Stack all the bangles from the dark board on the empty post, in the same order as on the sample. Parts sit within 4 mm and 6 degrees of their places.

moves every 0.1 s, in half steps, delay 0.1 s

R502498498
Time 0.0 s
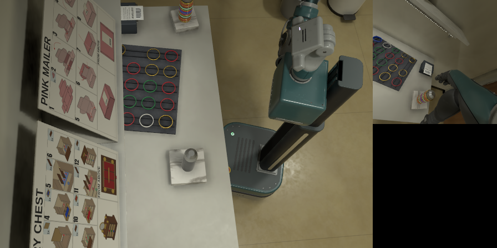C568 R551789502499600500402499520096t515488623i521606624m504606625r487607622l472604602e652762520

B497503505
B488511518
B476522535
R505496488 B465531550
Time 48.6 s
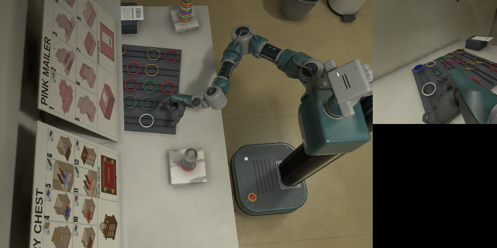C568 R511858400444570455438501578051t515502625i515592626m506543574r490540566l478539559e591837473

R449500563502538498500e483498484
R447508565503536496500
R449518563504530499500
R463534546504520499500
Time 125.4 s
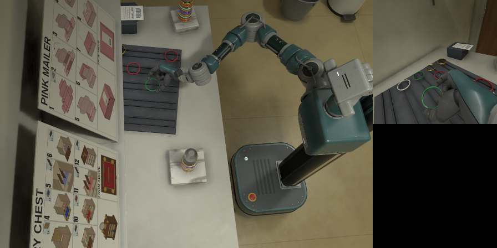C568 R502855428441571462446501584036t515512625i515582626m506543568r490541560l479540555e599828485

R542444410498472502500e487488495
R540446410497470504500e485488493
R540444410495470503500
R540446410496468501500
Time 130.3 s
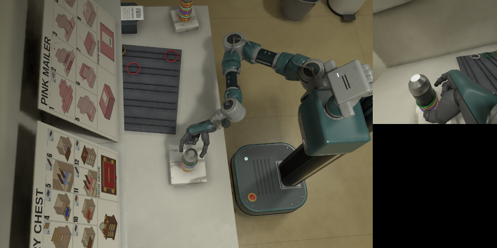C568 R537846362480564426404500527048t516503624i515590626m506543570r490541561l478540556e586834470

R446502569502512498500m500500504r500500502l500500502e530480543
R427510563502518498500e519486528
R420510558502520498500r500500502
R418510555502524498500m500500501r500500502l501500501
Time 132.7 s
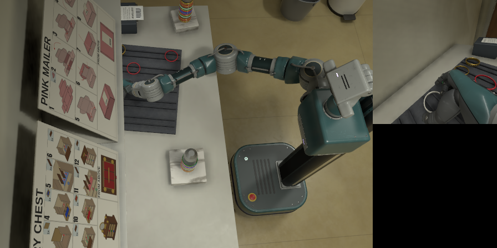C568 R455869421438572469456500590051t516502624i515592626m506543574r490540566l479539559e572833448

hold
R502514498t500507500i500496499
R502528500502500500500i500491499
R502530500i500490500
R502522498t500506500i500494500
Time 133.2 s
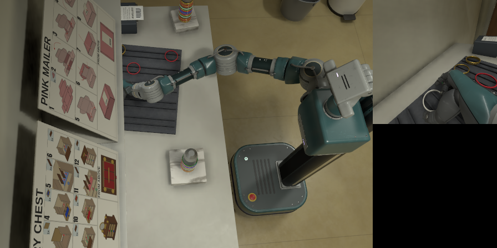C568 R455873422438572470456500590042t516507624i515585625m506543574r490540566l479539559e573835447

Rt500502500
R502502498t500506500i500495500m500500498r500500498l500500499
R502498498m500500497r500500497l500500497
Ri500495500m500500497
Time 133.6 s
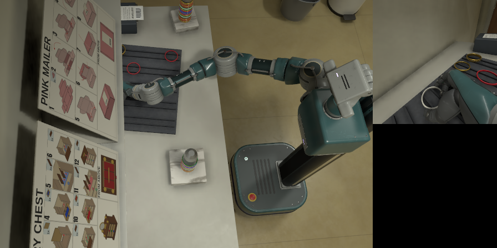C568 R455875422438572470456500590037t516510624i515581625m506543573r490540565l479539559e573836447

Rt499506500i500495500m500500497r500500497l501500497
Rm500500497l501501498
Rm500500497r500501498
Rl500501499
R502496498
R502484498
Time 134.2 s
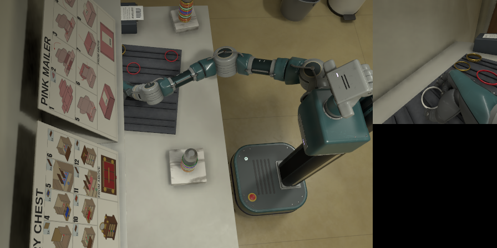C568 R455875422438572470456500590036t515511624i515581626m506543568r490541561l479540555e573836447

R505468497
R512448490500498500500e499476516
R522432482500494500500
R539424469500488500500
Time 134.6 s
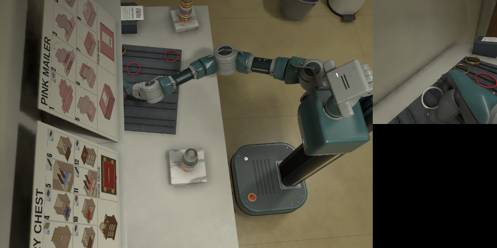C568 R456867420438572469455500589036t515511624i515581626m506543568r490541561l479540555e573831451

R556428454498484502500
R568438442498482502500
R574446435498478502500e517488538
R576450433498474502500e517488536
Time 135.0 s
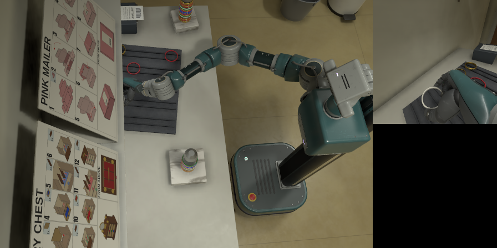C568 R469853410441571461445500583036t515511624i515581626m506543568r490541561l479540555e576829459

R576452433496474501500e516488532
R576452433496472501500
R576452433498470502500
R576450433498470502500
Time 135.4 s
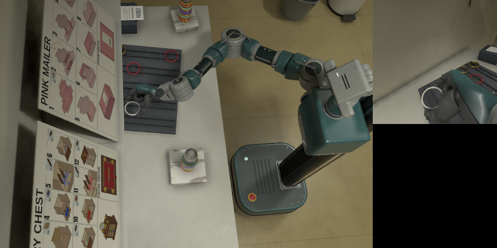C568 R485843396449569449430501571036t515511624i515581626m506543568r490541561l479540555e580827465

R577452431496470501500
R575452431496470501500e502486509
R577454431497472504500e499486504
R577458431497472504500e498486502
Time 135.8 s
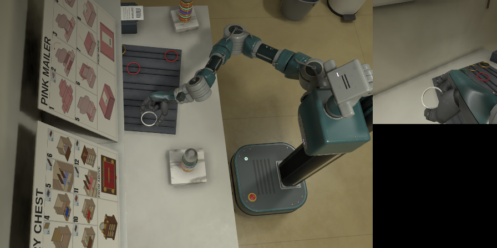C568 R501833381460567438416501554036t515511624i515581626m506543568r490541561l479540555e580824467

R578462432498474502500
R579466430498474502500
R579470428498476502500
R577476429498480502500
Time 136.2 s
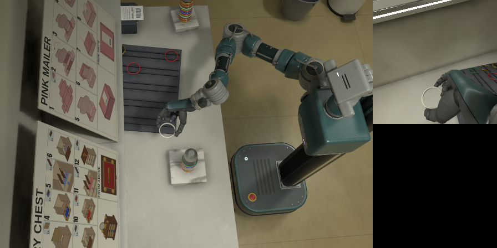C568 R518825367472566430407500538036t515511624i515581626m506543568r490541561l479540555e578823464

R574486435498484500500e482496476
R564496445498488500500t501505500m500501499r500501499
R552504455498492500500
R535512468
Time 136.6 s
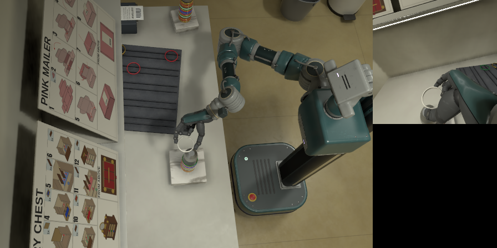C568 R533823354479565427404500528037t515511624i515581626m506544567r490541560l479540555e574823458

R520516483500498500500
R510510492
hold
hold
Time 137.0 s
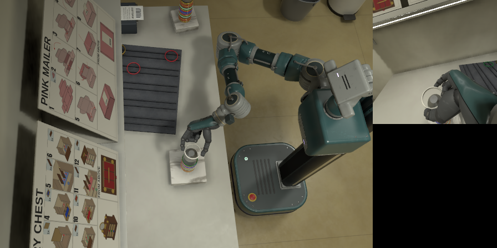C568 R537825351480564426403500526037t515511624i515581626m506544567r490542560l479540555e573824456

hold
R500510498
R498520498
R498532498
R500540498
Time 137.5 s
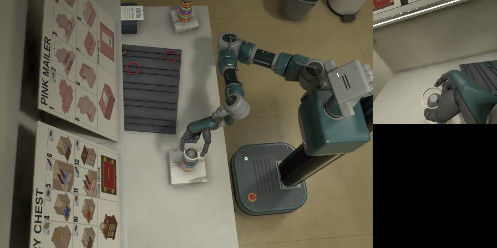C568 R536829351480564426403500526037t515511624i515581626m506544567r490542560l479540555e574827457

R504546501e514522513
R506548501e515524515
R504548501e514524511
R502544498e513522507
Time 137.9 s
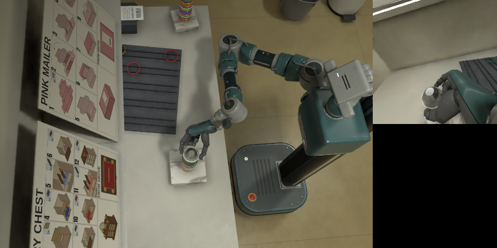C568 R536838351480564426403500526037t516511624i515581626m506544567r490542560l479540555e577832459

R502536498
R502526498
R502520498
R502514498
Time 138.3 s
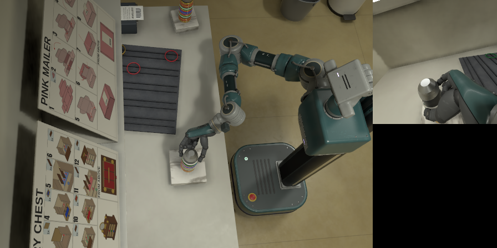C568 R536845351480564426403500526037t516511624i515581626m506544567r490542560l479540555e579835459

hold
R502502498
hold
hold
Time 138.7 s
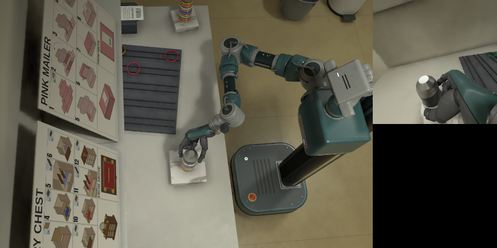C568 R536847351480564426403500526037t516511624i515581626m506544567r490542560l479540555e579836459

R502498500t500503500i501497500
R504498503t501500500i500500501
R503498505t500499500i500501500
R505500507t500498500i500501500
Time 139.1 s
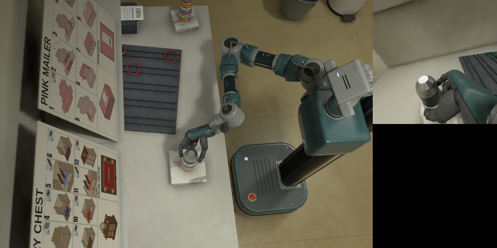C568 R536847352480564426403500526038t516510624i515582626m506544567r490542560l479540555e580836460

R508496514t500497500i500502499
R509494526t500497500i500503500
R507490546t500492500i500509500m500500503r500500502l500500502
R502488564t499494500m500499505r500498503e539476563
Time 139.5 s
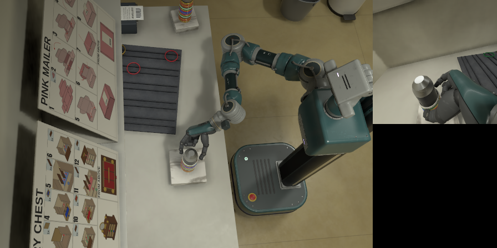C568 R537846358480564426404500526044t516506625i515586626m506544568r490542560l478540555e583834466

R480494573502506500500m500499505r500499505e540470565
R455500577502512500500m500500504r500499503l500500502e537472552
R436508575502516500500r500500502
R429512572502520498500r500500502
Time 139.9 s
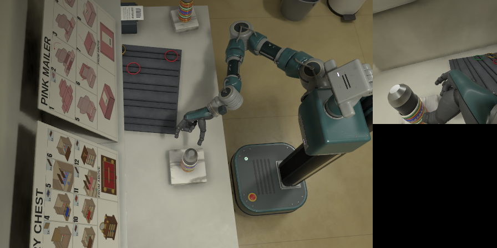C568 R529845374475565428406500533051t515502624i515592626m506544573r490540565l478540558e591829477

R427512569502524498500m500500501l500500501
R428512567502526498500
R428512567502528498500
R428512567502530498500l501499501e496498497
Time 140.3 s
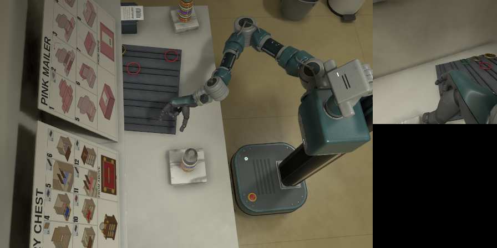C568 R512848390463567435413501550051t515502624i515592626m506544574r490540566l478540558e593829479

R428512567504532499500e491496494
R428510567504532499500e488500489
R428510567502532498500e485502485
R428512567502532498500e479502480
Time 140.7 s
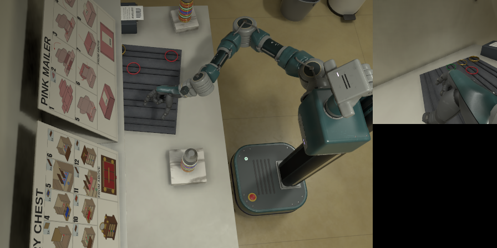C568 R497851403452568445425501566051t515502624i515592626m506544574r490540566l479539559e590829477

R428512565504532499500e476502475
R428510566504532499500
R426510565502530498500
R426512567502528498500
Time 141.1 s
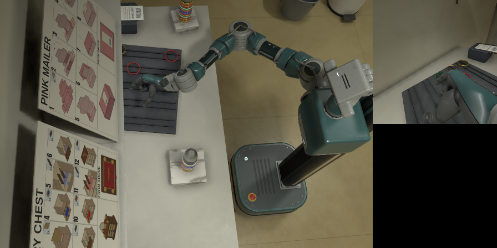C568 R479854420441570460445501583051t515502624i515592626m506544574r490540566l479539559e585829471

R428510567504526499500
R428512566504524499500e464492456
R433520560502520498500
R443530552502516500500
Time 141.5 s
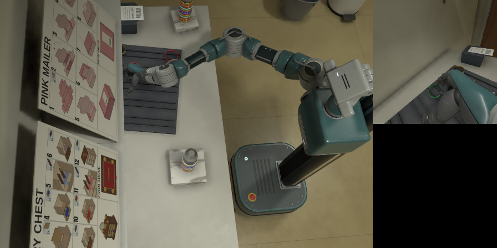C568 R464857434437572471458500591051t515502624i515592626m506544574r490540566l479539559e578828462

R463542536502512500500
R480548521
R493540507
R500528500
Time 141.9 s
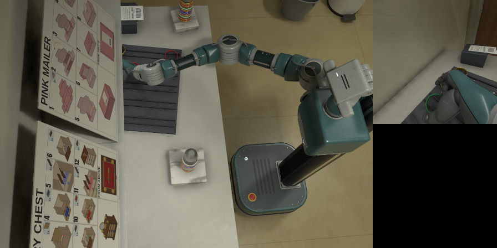C568 R456866441435572476465500594051t515502624i515592626m506544574r490540566l479539559e576831456

R502512498
R502504498500502500500
hold
hold
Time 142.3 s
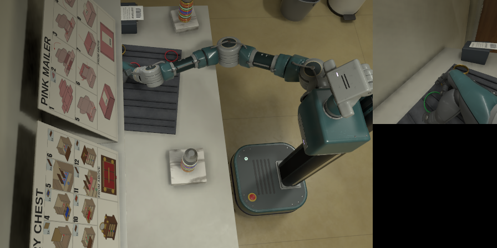C568 R456869441435572476465500594051t515502624i515592626m506544574r490540566l479539559e575832456

R504512499t500502500i500499500
R507524497t500508500i500493500
R505528497t500511500i500490500
R502520498t500503500i500498500m500500499r500500499
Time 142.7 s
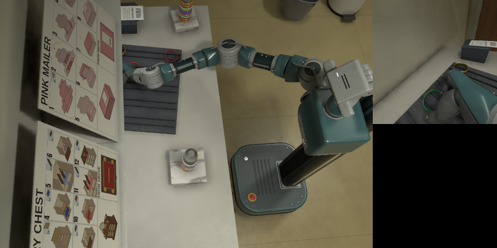C568 R457873441435572476465500594044t515506625i515587626m506544574r490540566l479539559e576834455

R502510498t500499500i500501500m500499500r500500499
R504502499t500502500i500497500
Ri500496500m500500499
Rt500505500i500495500m500500497r500500497l500500498
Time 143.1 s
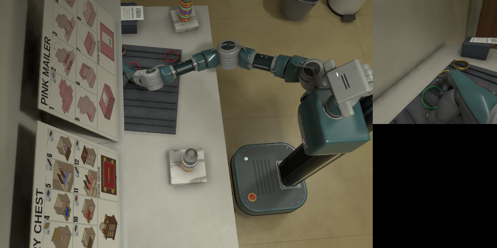C568 R457875441435572476465500594039t515509625i515584626m506543574r490540566l479539559e576835455

Rt500505500i500496500
Rm500500497r500500497l500500497
Rm500500497r500500497
Ri501496499m500500497r500501498l500501498
R502496498t500505499r500501498l500501498
